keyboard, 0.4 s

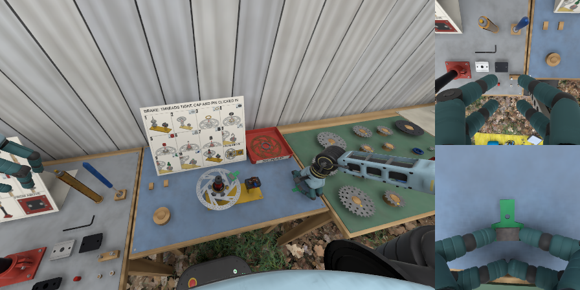R 369 626 297, 0 100 0, -30 0 95, 22, tips 19 -19 109, 19 19 109, -19 7 103, -19 -6 103. L -410 284 159, 0 100 0, 98 0 21, 24, tips 19 20 131, 19 -20 131, -19 -20 131, -19 20 131. Base. Camera 1383, 0 75 66, 100 0 0

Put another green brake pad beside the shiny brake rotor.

R> r5 x15 thumb 0 -2 2 index 0 4 3 middle 0 3 2 ring 0 -4 1
